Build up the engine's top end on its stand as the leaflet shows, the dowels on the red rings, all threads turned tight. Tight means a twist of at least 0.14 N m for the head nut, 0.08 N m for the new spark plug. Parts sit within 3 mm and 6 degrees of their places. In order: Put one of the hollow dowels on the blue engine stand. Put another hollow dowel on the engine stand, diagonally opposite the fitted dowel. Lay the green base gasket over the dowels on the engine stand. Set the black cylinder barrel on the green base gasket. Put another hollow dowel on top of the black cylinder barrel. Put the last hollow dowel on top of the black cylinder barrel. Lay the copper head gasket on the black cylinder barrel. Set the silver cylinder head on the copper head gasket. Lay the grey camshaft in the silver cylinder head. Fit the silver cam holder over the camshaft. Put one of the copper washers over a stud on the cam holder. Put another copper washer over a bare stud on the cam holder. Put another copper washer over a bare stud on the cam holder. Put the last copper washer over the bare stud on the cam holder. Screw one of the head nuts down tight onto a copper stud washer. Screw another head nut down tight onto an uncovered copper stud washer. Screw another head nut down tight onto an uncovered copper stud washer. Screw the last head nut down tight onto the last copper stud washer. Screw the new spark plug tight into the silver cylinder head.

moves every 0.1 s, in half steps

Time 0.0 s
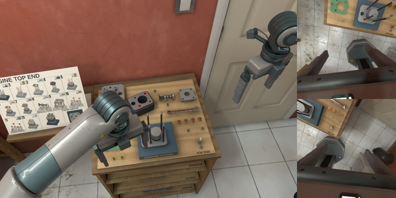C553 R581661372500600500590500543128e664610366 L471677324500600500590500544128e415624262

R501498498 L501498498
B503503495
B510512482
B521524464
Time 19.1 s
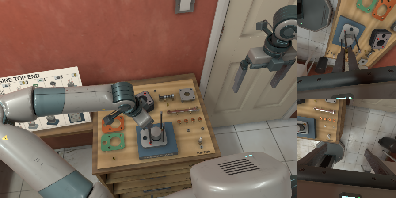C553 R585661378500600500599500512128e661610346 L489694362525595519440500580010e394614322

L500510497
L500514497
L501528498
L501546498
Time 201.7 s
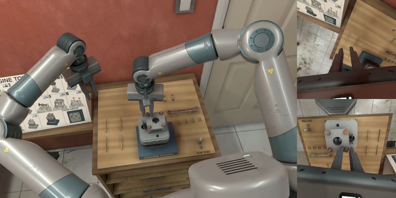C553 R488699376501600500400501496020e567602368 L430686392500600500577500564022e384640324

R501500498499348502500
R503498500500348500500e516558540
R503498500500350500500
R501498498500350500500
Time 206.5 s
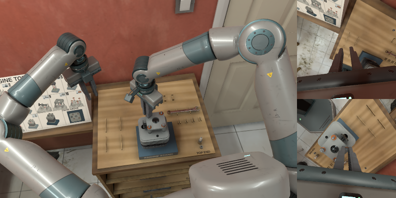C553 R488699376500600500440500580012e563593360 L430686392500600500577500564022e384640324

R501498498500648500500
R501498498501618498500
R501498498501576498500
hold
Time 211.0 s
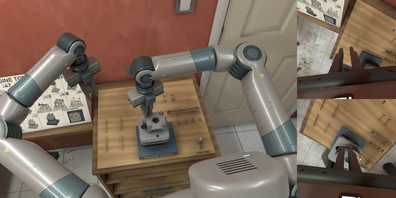C553 R488699376500600500586500552012e572635385 L430686392500600500577500564022e384640324

R503498497500502500500
R503498497500532500500
R503498497500576500500
R503498497500618500500
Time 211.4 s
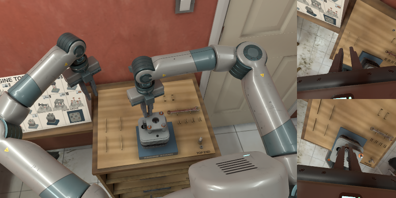C553 R488699376500600500594500533012e572634384 L430686392500600500577500564022e384640324

R503498497500640500500
R503498497500650500500e499464489
R503498497500652500500
R503498497500654500500
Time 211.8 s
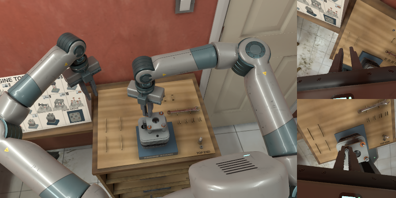C553 R488700376500600500590500457012e573629383 L430686392500600500577500564022e384640324

R501498498500654500500
R501498498500654500500
R501498498500654500500e491458482
R501498498500654500500
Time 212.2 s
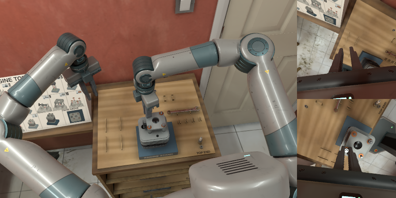C553 R488700376500600500530500405012e572623381 L430686392500600500577500564022e384640324

R501498498500656500500
R501498498500656500500
R501498498500654500500e486452473
R501498498500654500500
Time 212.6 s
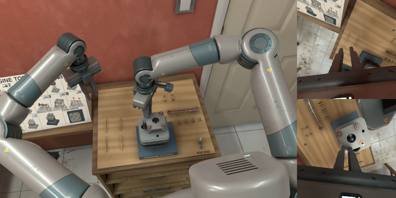C553 R488700376500600500460500408012e572615377 L430686392500600500577500564022e384640324

R501498498500654500500
R501498498500654500500
R501498498500654500500
R501498498500654500500e472446458
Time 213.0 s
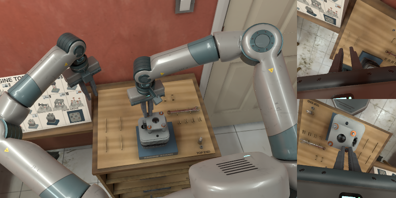C553 R488700376500600500403500476012e570607372 L430686392500600500577500564022e384640324

R501498498500656500500
R501498498500656500500
R501498498500656500500
R501498498500654500500
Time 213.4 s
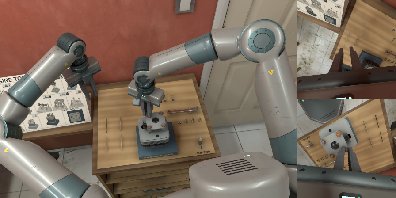C553 R488700376499600500411500546012e565598364 L430686392500600500577500564022e384640324

R501498498500654500500
R501498498500622500500
R501498498500580500500
hold
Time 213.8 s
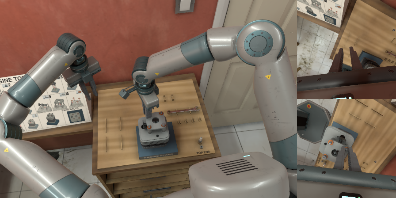C553 R488700376500600500461500592012e561591357 L430686392500600500577500564022e384640324

hold
hold
hold
R503498500500502500510
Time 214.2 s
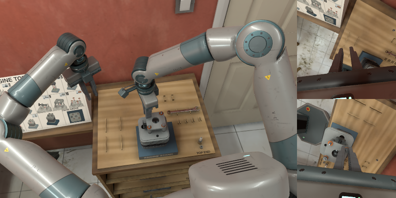C553 R488700376500600500465500594015e560591356 L430686392500600500577500564022e384640324

hold
hold
hold
R503498497500502500504
R505482497500496500500
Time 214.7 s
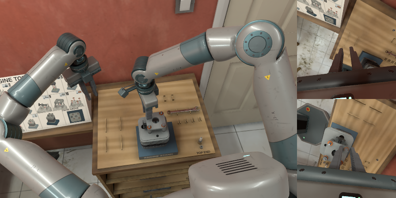C553 R488700376500600500466500594026e560591356 L430686392500600500577500564022e384640324

R509462495500488500500
R522450492500460500500
R539452488500426500500
R554466485500398500500
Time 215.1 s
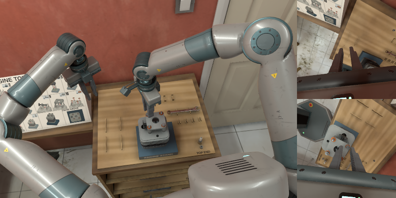C553 R490694376500600500451500587026e565589357 L430686392500600500577500564022e384640324

R563482484500380500500
R565492484500374500500
R564496483500372500500
R564498483500372500500
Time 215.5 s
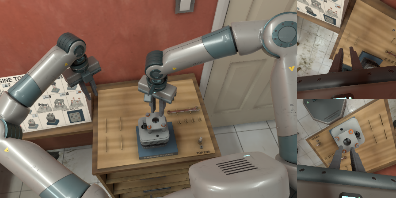C553 R499692373500600500408500540026e578593363 L430686392500600500577500564022e384640324

R565502481500372500500e576542543
R567508483500370500500e573546540
R567512483500370500500
R567520483500370500500
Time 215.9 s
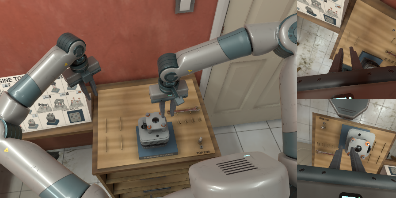C553 R509693371500600500404500473026e590599369 L430686392500600500577500564022e384640324

R565526481500372500500
R565536481500372500500
R564542483500372500500e561568536
R564552483500372500500e558572533
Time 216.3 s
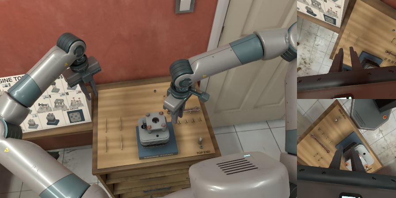C553 R519698369500600500442500418026e601608375 L430686392500600500577500564022e384640324

R564562483500372500500e555574531
R565574481500372500500e555582531
R567584483500370500500e554588529
R567592483500370500500e553592526
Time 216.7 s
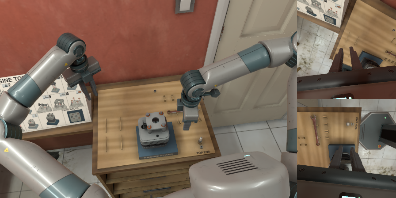C553 R528708366500600500507500400026e610620380 L430686392500600500577500564022e384640324

R565596481500370500500e552592522
R565598481500372500500e548590517
R565598481500372500500
R565598481500372500500
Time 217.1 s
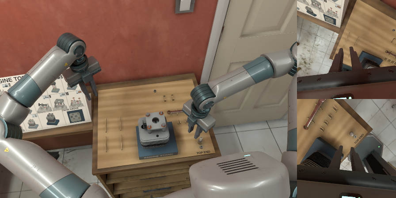C553 R538723364500600500568500427026e618633383 L430686392500600500577500564022e384640324

R564596483500374500500e551580504
R555586484500388500500e541566501
R546570486501408498500
R532546490501438498500
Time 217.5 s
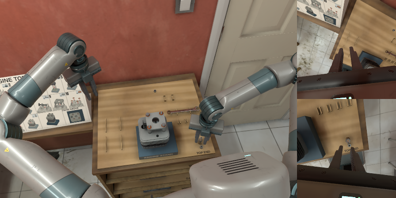C553 R547737362500600500598500480026e625644383 L430686392500600500577500564022e384640324

R518524491500464500500
R509510495500484500500
hold
hold
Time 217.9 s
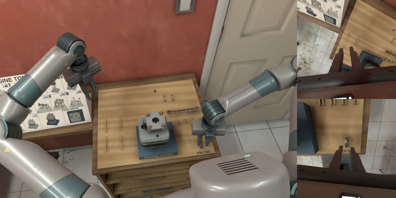C553 R549741361500600500600500496026e626647383 L430686392500600500577500564022e384640324

hold
R501512498
R501526498
R501544498
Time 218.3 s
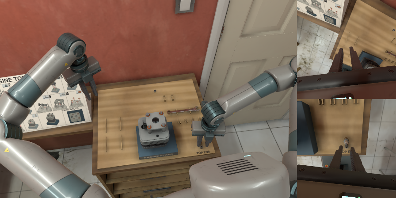C553 R549743361500600500600500496026e626648383 L430686392500600500577500564022e384640324

R503552500
R503548500
R503536500
R501520498
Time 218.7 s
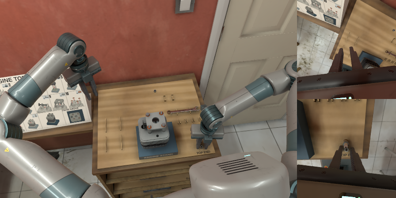C553 R549750361500600500600500495026e625654384 L430686392500600500577500564022e384640324

R501510498
hold
R501500498502502501474
hold
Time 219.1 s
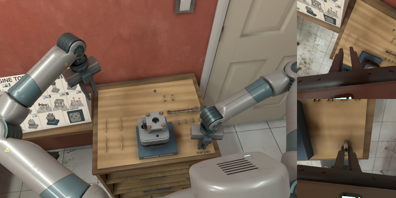C553 R549751361500600500600500495012e625655384 L430686392500600500577500564022e384640324

hold
R501498498500500500500
R501496498
R501476498
R501452498e504460495
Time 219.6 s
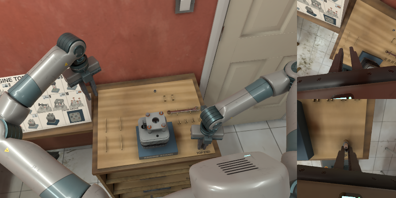C553 R549750361500600500600500495012e625655384 L430686392500600500577500564022e384640324

R498416499500496500500e508432491
R492388501500492500500e503412487
R479370506500482500500e494404485
R464368512500472500500e480406486
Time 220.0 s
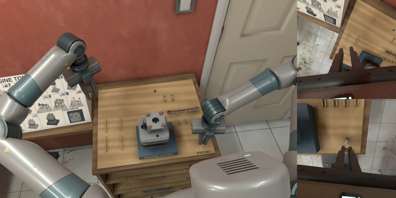C553 R548736362500600500600500499012e626643383 L430686392500600500577500564022e384640324

R453380516500462500500
R445396516500456500500
R441410518500452500500
R439420520500452500500
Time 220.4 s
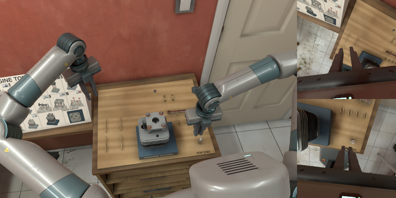C553 R540719365500600500598500520012e621632381 L430686392500600500577500564022e384640324

R438426521500450500500
R438428521500450500500
R438432521500450500500
R439434520500450500500e446476502
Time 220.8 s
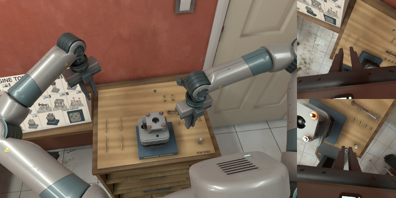C553 R530708368500600500589500545012e613627382 L430686392500600500577500564022e384640324

R438436521502450501500e446478502
R438440521502452501500e446482502
R439444520502452501500e445490504
R439452520500452500500e444496505
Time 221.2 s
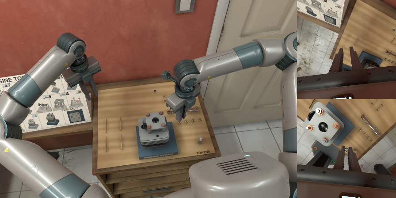C553 R520699372500600500575500566012e604624382 L430686392500600500577500564022e384640324

R439460520500450500500e441500505
R438468521500450500500e440506507
R438480521500450500500e438512508
R441490521502452501500e441516508
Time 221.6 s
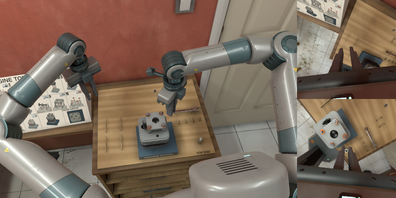C553 R510693375500600500555500584012e595624383 L430686392500600500577500564022e384640324

R448504519502458501500
R459514515502466501500
R474516509502478501500
hold
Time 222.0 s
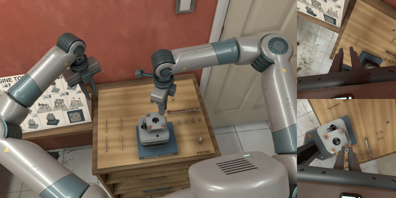C553 R503695378500600500537500593012e588627384 L430686392500600500577500564022e384640324

R496504499
R500500497500498500500
hold
hold
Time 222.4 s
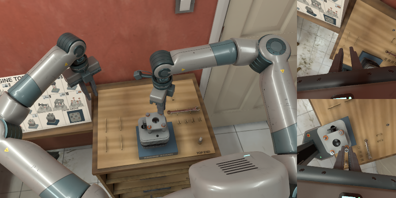C553 R502695378500600500535500594012e587627384 L430686392500600500577500564022e384640324

R501500498
R501504498
R501508498
R501512498
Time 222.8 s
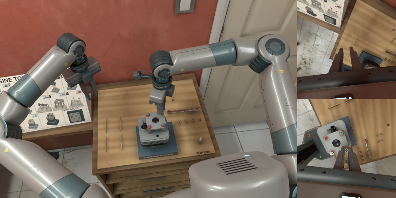C553 R502696378500600500535500594012e587628384 L430686392500600500577500564022e384640324

R503514500
R504514498
hold
hold
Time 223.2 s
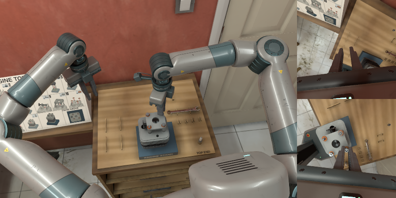C553 R502698378500600500535500594012e587629385 L430686392500600500577500564022e384640324

R503500497
hold
hold
R501500498500544500500
R501500498500590500500e501478493
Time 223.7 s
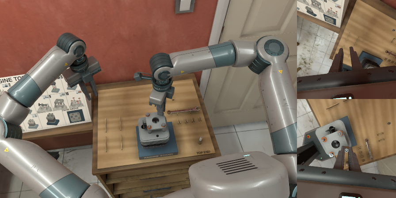C553 R502698378500600500543500590012e587629385 L430686392500600500577500564022e384640324

R501500498500630500500
R503500497500646500500
R504500498500652500500e496458483
R504500498500654500500
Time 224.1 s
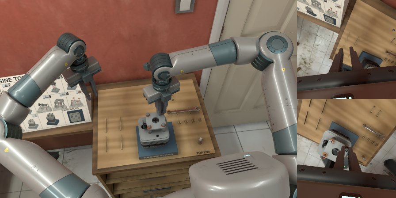C553 R502698378500600500593500536012e587623383 L430686392500600500577500564022e384640324

R504500498502654501500
R504500498500654500500e492452478
R504500498500654500500
R503500497500656500500
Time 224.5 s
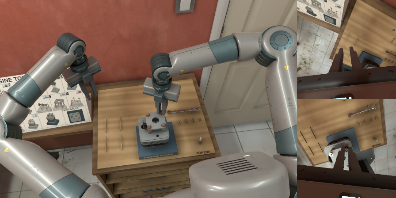C553 R502698378500600500590500457012e586616379 L430686392500600500577500564022e384640324

R503500497500656500500e486450473
R503500497500656500500
R503500497500654500500
R503500497500654500500e475446464
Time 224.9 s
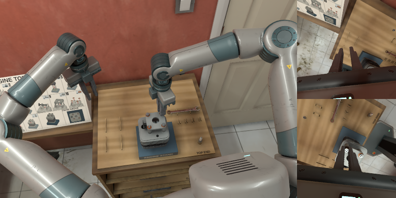C553 R502698378500600500530500405012e584607375 L430686392500600500577500564022e384640324

R503500497500654500500
R503500497500654500500
R503500497500654500500e465444455
R503500497500656500500
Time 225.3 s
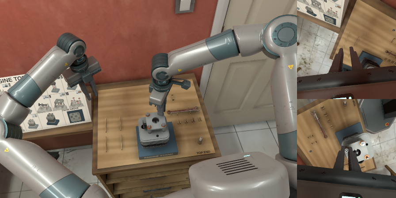C553 R502698378500600500451500413012e581598368 L430686392500600500577500564022e384640324

R503500497500656500500
R503500497500656500500
R503500497500654500500e447450442
R503500497500654500500
